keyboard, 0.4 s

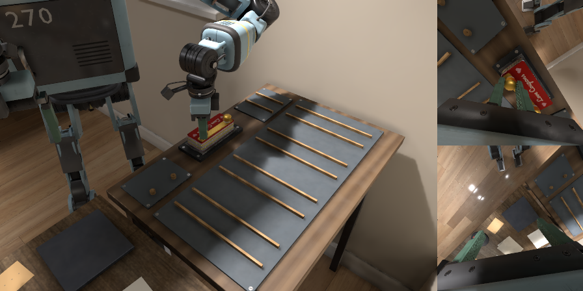R -358 372 460, 0 100 0, 95 0 32, 110. L -50 561 729, 1 100 0, 3 0 100, 24. Base. Camera 627, -1 64 77, 100 2 0

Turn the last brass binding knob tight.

L> e48 x8
